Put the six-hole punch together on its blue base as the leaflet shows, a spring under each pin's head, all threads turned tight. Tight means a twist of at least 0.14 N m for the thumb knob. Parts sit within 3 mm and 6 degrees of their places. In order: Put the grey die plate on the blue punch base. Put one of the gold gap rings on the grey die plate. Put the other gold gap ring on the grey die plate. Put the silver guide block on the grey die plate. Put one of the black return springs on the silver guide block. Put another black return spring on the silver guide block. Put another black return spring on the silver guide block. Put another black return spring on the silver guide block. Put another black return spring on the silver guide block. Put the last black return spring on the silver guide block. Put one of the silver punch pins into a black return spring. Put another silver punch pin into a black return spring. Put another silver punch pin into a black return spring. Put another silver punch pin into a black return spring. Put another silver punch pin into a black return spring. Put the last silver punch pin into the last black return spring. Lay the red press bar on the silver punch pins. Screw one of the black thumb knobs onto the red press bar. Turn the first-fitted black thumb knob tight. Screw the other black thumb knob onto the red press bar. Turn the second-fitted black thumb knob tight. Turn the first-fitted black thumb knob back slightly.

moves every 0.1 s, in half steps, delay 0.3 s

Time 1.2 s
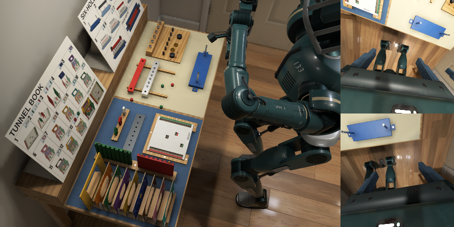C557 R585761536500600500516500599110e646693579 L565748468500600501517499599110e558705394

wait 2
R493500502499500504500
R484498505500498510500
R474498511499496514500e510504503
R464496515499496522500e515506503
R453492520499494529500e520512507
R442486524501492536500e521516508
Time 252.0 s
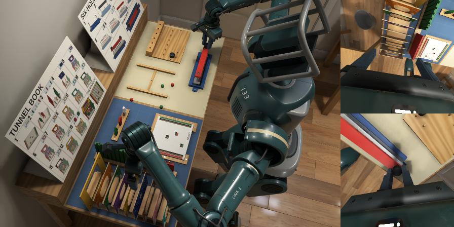C557 R553795535499600500436499577024e625731557 L486748358500600501526499597110e532725308

R500500500500500500500
R500496500
R498482499
R491466498500494500500
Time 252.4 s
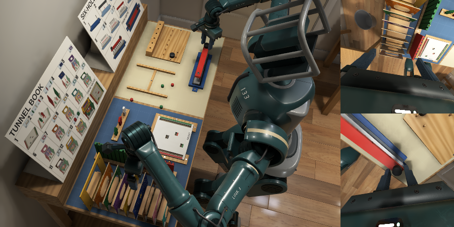C557 R553795535500600500436500577036e625731557 L486748358500600501526499597110e532725308

R474464498500462500500
R458472499500428500500
R450488500500410500500
R446498500502406501500
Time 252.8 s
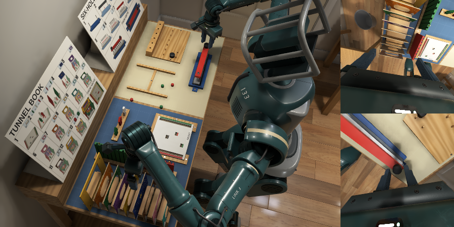C557 R553792535500600500435500576036e625731557 L486748358500600501526499597110e532725308

R444504498502406501500
R443506500502406501500e439532502
R443506500502404501500e441528499
R443506500500404503500
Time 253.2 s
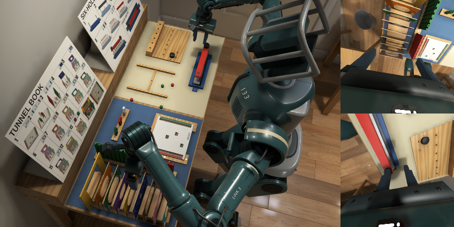C557 R543788535500600500404500527036e614740559 L486748358500600501526499597110e532725308

R444506498499404502500
R446506500502406501500
R444508498502404501500
R446514500500404503500
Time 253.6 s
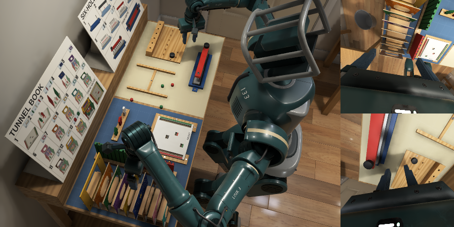C557 R531789535500600500409500459036e601747559 L486747358500600501526499597110e532725308

R454526501500404503500
R467538501502406504500
R480550500502410501500
R491556498502420501500
